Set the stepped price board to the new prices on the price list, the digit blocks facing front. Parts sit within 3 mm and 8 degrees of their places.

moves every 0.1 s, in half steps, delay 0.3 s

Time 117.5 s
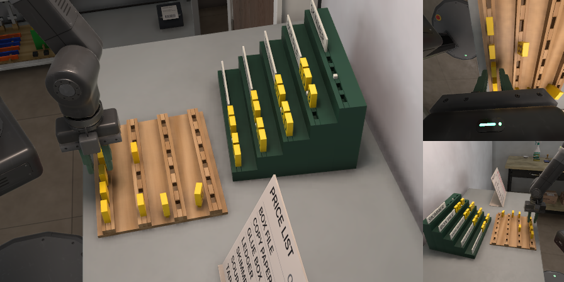C545 R431710443500600500598500518026e407564462

R500506500
hold
R497500501
hold
hold
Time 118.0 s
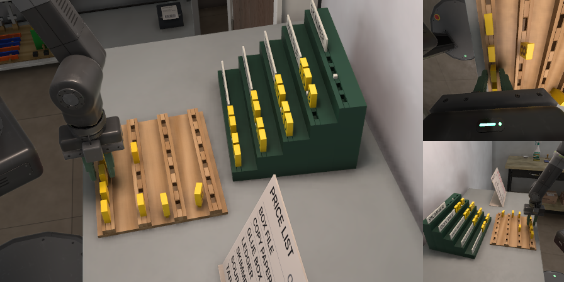C545 R431714443500600500598500518026e412567461

R497496501
R497484501
R499470502
R506460502
R515456501
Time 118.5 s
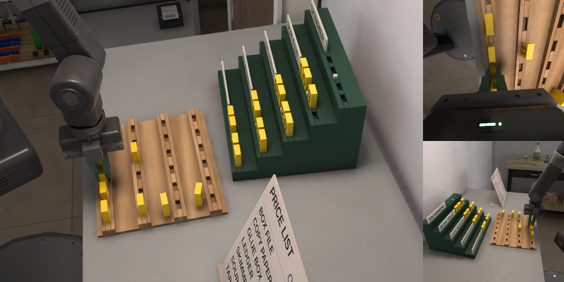C545 R431714443500600500598500518011e412567461

R537452504
R563450507
R586450508500502500500
R601452507500504500500
R611456508500504500500
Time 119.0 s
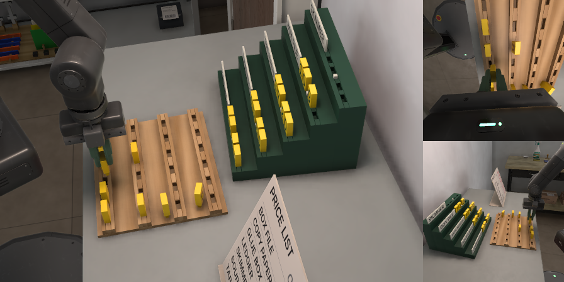C545 R435703443500600500598500518011e401561463

R617458510500504500500
R619460509500504500500
R621464510501506498500
R621468512501506498500
R621468512
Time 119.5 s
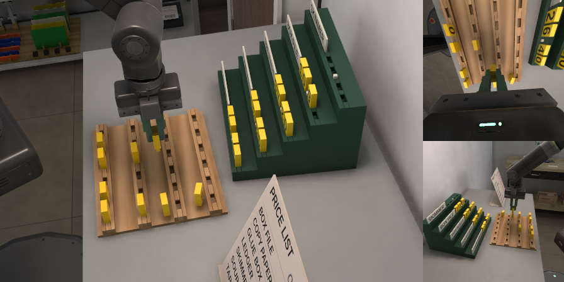C545 R463690446499600500599501515011e405563465

R623470510499504497500
R623474510499506497500
R621478512501504498500
R616480512501504498500
R606484513
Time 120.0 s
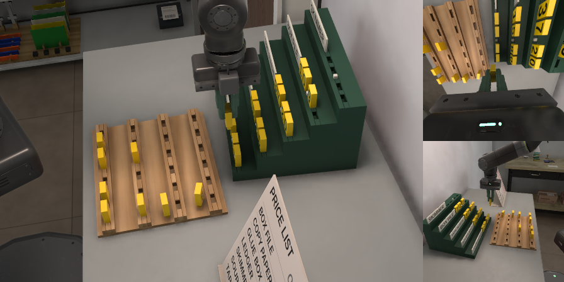C545 R498681448499600500599501511011e422573466

R593490513
R569498509
R544504507
R522510503
R506514502
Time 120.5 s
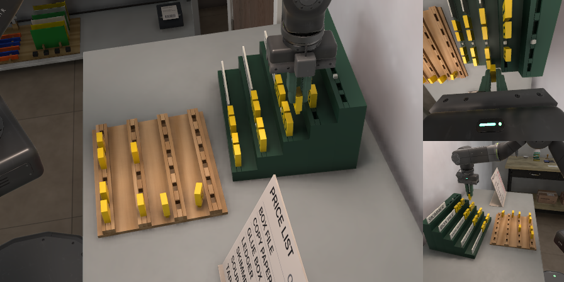C545 R529677452499600500600501508011e441592467

hold
R496500501
hold
hold
R497504501
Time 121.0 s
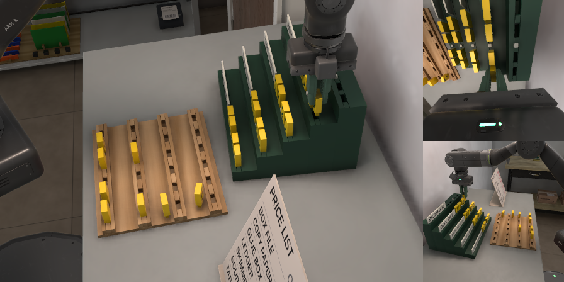C545 R535680452500600500600500508011e446599468

R497510501
R497516501
R497518501
R497518501
R497522501500500500515
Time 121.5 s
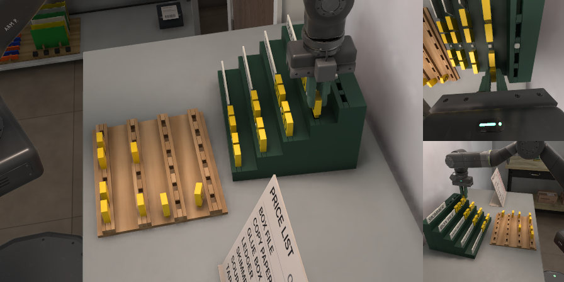C545 R535682453500600500600500508011e446600468

R497514501
R497506501500500500500
hold
hold
hold
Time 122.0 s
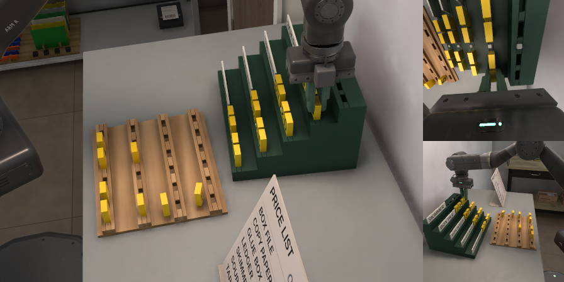C545 R535685452500600500600500508013e447601468

hold
hold
hold
R497482501
R496468501
R492464499
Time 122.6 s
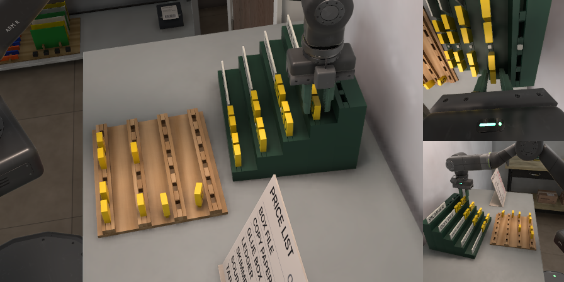C545 R535686453500600500600500508026e447601468

R487466495
R470472490
R451482483
R432492475500498500500
R418504468500496500500
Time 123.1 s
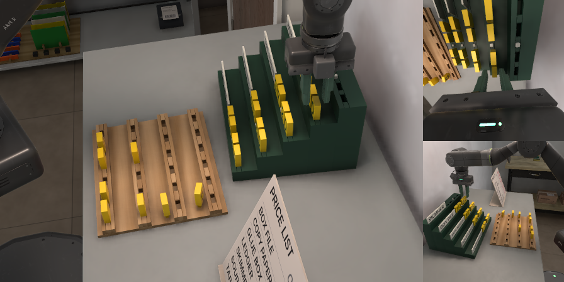C545 R534679452500600500600500508026e445598468

R405514463500494500500
R397524461500494500500
R391532459500494500500
R388538458499494502500
R388544457499494502500
